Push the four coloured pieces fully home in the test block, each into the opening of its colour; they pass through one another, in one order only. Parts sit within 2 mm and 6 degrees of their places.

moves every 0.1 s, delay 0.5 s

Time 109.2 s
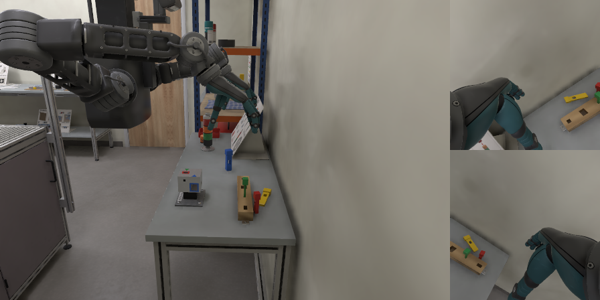C520 R507559446500600501600500498096t515488623i521606624m504606625r487607622e397507417 L515566545500600500400500501096t515512623i521394624m504394625r487393622e488531636

hold
R500499500 L500499500
R500495500e500495500 L500495500e500495500
R500490500e500490500 L500490500e500490500
R500485500e500484500 L500484500e500484500
R500481500e500481500 L500481500e500481500
R500476500e500478500 L500476500e500477500
R500472500e500477500 L500472500e500475499
R500472500e500477500 L500472500e500475499
R500475500e500477500 L500476500e500477500
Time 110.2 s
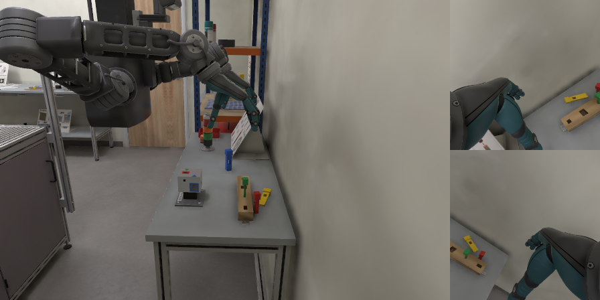C520 R507557446500600501600500498096t515488623i521606624m504606625r487607622e397505417 L515564545500600500400500501096t515512623i521394624m504394625r487393622e488529636

R500478500e500477500 L500478500e500478500
R500478500e500477500 L500478500e500477500
R500477500e500477500 L500477500e500477500
R500477500e500477500 L500477500e500477500
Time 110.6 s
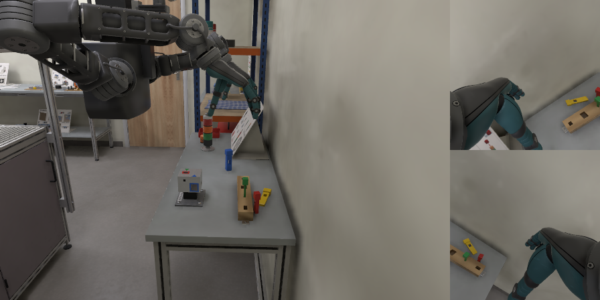C520 R507547446500600501600500498096t515488623i521606624m504606625r487607622e397494417 L515553545500600500400500501096t515512623i521394624m504394625r487393622e488518636

R500478500e500477500 L500478500e500478500
R500478500e500477500 L500477500e500477500
R500476500e500477500 L500477500e500477500
R500477500e500477500 L500477500e500477500
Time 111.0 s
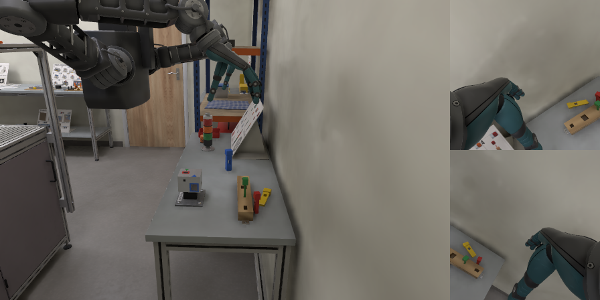C520 R507537446500600501600500498096t515488623i521606624m504606625r487607622e397485417 L515544545500600500400500501096t515512623i521394624m504394625r487393622e488509636

R500477500e500477500 L500478500e500477500
R500478500e500477500 L500477500e500477500
R500477500e500477500 L500476500e500477500
R500477500e500477500 L501477500e500477500
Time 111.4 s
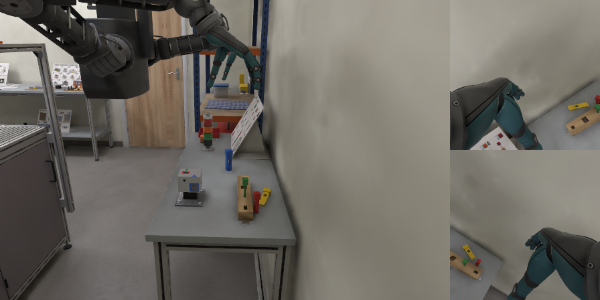C520 R507529446500600501600500498096t515488623i521606624m504606625r487607622e397478417 L515536545500600500400500501096t515512623i521394624m504394625r487393622e488502636

R500478500e500477500 L500478500e500477500
R500478500e500477500 L500478500e500477500
R500478500e500477500 L500478500e500477500
R500476500e500477500 L500477500e500477500
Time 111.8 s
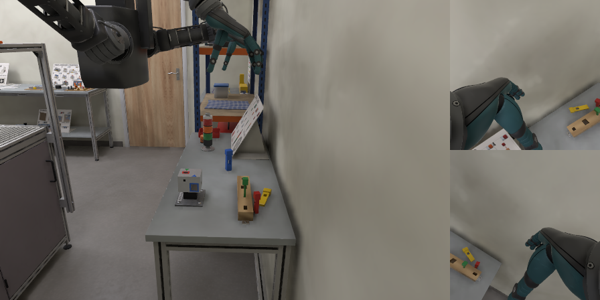C520 R507520446500600501600500498096t515488623i521606624m504606625r487607622e397469417 L515527545500600500400500501096t515512623i521394624m504394625r487393622e488493636

R500477500e500477500 L500477500e500477500
R500478500e500477500 L500478500e500478500
R500481500e500477500 L500481500e500479500
R500486500e501480500 L500486500e500482500
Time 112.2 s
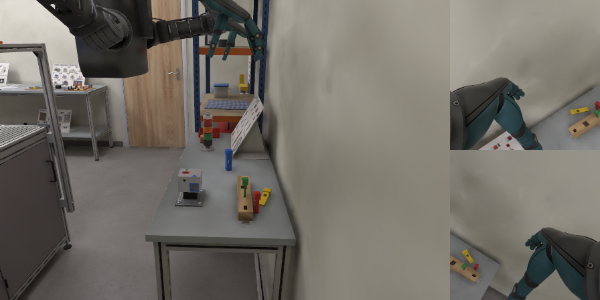C520 R507510446500600501600500498096t515488623i521606624m504606625r487607622e397457417 L515516545500600500400500501096t515512623i521394624m504394625r487393622e488481636

R500492500e500487500 L500491500e500488500
R500497500
hold
hold
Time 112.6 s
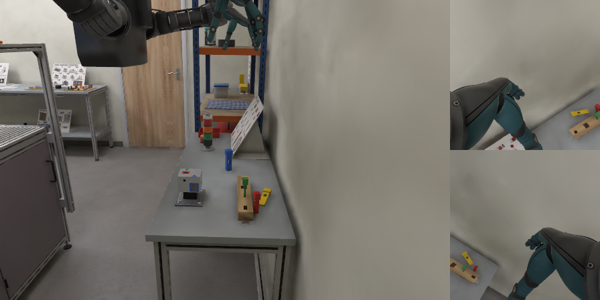C520 R507502446500600501600500498096t515488623i521606624m504606625r487607622e397450417 L515508545500600500400500501096t515512623i521394624m504394625r487393622e488474636

hold
hold
B500499500
B500495500
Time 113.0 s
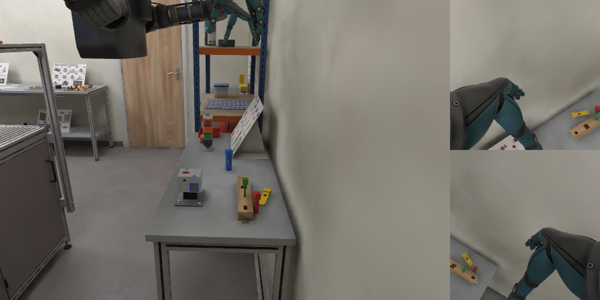C520 R507498446500600501600500498096t515488623i521606624m504606625r487607622e397445417 L515504545500600500400500501096t515512623i521394624m504394625r487393622e488469636

B500486500
B500475500
B500465500
B501456501
B501448501
B500441501
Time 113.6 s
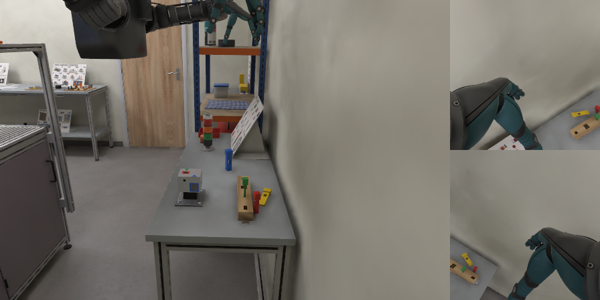C520 R507498446500600501600500498096t515488623i521606624m504606625r487607622e397445417 L515504544500600500400500501096t515512623i521394624m504394625r487393622e488469635

B500435500
B501431501
B501427501
B500425501
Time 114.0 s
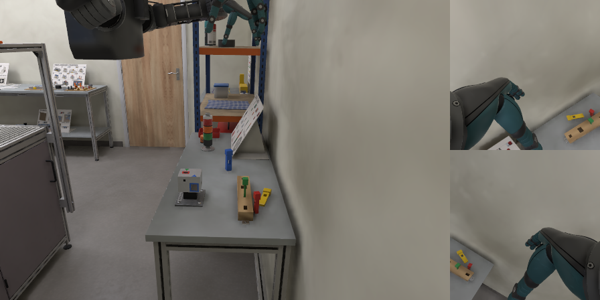C520 R507498431500600501600500498096t515488623i521606624m504606625r487607622e397445399 L515504529500600500400500501096t515512623i521394624m504394625r487393622e488469618

B500425501
B500426501
B500429501
B500433500
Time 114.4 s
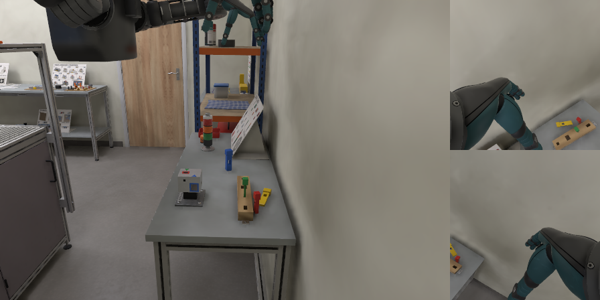C520 R507498405500600501600500498096t515488623i521606624m504606625r487607622e397445371 L515504503500600500400500501096t515512623i521394624m504394625r487393622e488469591

B500438500
B500444501
B500451501
B500460501
